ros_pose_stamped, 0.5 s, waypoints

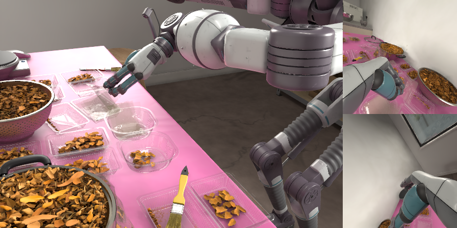R 652 -297 1195, 91 20 -36, 21 -98 0, 119, tips 21 -14 152, 30 130 154, 6 130 155. L 808 -85 905, 68 -34 -65, -44 -90 0, 0, tips 19 -50 152, 29 -59 154, 6 -64 154. Camera 1079 800 1330, -41 -77 -49, -90 44 5
right_pose: {position: {x: 0.6519, y: -0.2974, z: 1.1947}, orientation: {x: -0.820, y: -0.089, z: -0.562, w: 0.061}}
right_gripper: {position: 0.1190}
right_thumb: {thumb_x: 0.0213, thumb_y: -0.0136, thumb_z: 0.1519}
right_index: {index_x: 0.0299, index_y: 0.1296, index_z: 0.1536}
right_middle: {middle_x: 0.0057, middle_y: 0.1302, middle_z: 0.1545}
left_pose: {position: {x: 0.8085, y: -0.0853, z: 0.9047}, orientation: {x: 0.884, y: -0.207, z: 0.408, w: 0.096}}
left_gripper: {position: 0.0000}
left_thumb: {thumb_x: 0.0189, thumb_y: -0.0501, thumb_z: 0.1523}
left_index: {index_x: 0.0293, index_y: -0.0588, index_z: 0.1536}
left_middle: {middle_x: 0.0060, middle_y: -0.0635, middle_z: 0.1539}

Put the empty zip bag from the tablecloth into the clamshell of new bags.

right_pose: {position: {x: 0.6523, y: -0.2977, z: 1.1943}, orientation: {x: -0.820, y: -0.090, z: -0.562, w: 0.061}}
right_thumb: {thumb_x: 0.0212, thumb_y: -0.0135, thumb_z: 0.1519}
left_pose: {position: {x: 0.8992, y: -0.1687, z: 0.8615}, orientation: {x: 0.882, y: -0.208, z: 0.412, w: 0.097}}
left_gripper: {position: 0.0003}
left_thumb: {thumb_x: 0.0246, thumb_y: -0.0785, thumb_z: 0.1399}
left_index: {index_x: 0.0284, index_y: -0.0402, index_z: 0.1448}
left_middle: {middle_x: 0.0068, middle_y: -0.0541, middle_z: 0.1494}
